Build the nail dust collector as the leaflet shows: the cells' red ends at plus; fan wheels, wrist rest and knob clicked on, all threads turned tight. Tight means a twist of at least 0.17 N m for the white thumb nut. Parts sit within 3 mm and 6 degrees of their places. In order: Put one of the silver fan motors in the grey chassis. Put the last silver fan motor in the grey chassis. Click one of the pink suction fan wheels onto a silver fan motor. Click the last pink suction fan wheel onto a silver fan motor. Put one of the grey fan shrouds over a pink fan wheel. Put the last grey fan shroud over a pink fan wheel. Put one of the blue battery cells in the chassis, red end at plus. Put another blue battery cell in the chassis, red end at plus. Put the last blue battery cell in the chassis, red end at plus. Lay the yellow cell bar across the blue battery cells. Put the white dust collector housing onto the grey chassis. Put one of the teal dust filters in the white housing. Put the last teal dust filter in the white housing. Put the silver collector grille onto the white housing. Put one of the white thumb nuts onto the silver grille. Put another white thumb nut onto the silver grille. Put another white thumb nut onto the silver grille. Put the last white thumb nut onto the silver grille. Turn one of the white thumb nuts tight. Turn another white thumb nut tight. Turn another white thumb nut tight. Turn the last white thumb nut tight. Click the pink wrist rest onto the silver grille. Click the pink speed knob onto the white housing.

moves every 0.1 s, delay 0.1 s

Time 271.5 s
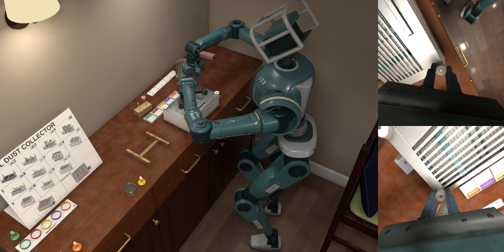C545 R495826654501600501409502459022e552774703 L488825587500600501511501401023e502771512

R500500500500531500500 L500500500500533500500
hold
hold
hold
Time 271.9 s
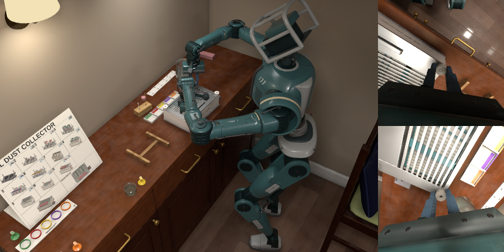C545 R495826654501600501400501494022e552773703 L488825587500600501473501404023e502771512

R500500500500501500512 L500500500500502500512
hold
hold
hold
hold
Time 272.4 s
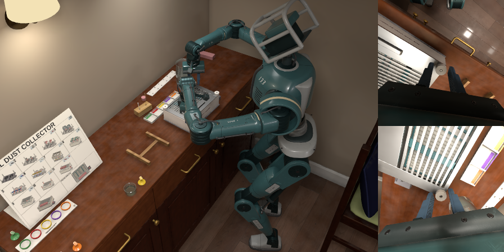C545 R495826654501600501400501495034e552773703 L488825587500600501471501404035e502771512

hold
R500493500 L500493500
R500487501501500500513 L499486499500499500500
R501482506501496500500 L498481493500497500500
R503482513502489500500 L496481485500493500500
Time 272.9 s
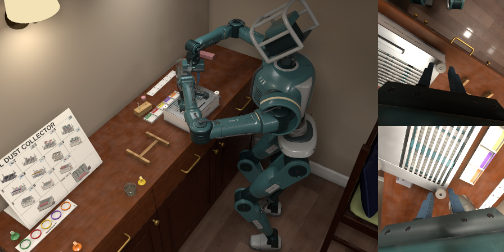C545 R495823654501600502400501495038e551772703 L488822587500600501472501404035e502770512

R507489529505479501500 L493486471500486500500
R510497543507470502500 L489493457500479500500e511496465
R515503550507466502500 L487498449500476500500e516498457
R518507552506467503500 L486501446500475500500e519500457
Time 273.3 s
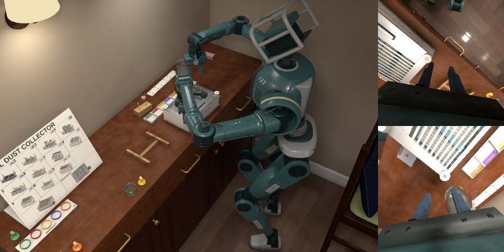C545 R498818666499600508406501466047e558770708 L484816574500600501492501400035e505767501

R520509551505471503500 L486504446499475500500e520501462
R520511551505474503500 L486506446499474500500e521503465
R519512551504478503500 L486507446500474500500e522504468
R517511551503482503500 L486507446500475500500e523503470
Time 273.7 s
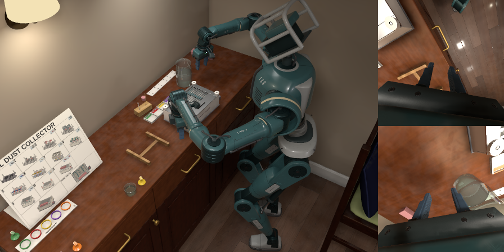C545 R506822688490599512430502429047e579771716 L478817551499600500530500405035e513768484

R515512552502486503500 L486508446500475500500e523503473
R511512552502489502500 L486508447500475500500e521502477
R506513553501492501500 L486508446499475500500
R501513554501494501500 L486508446499475500500
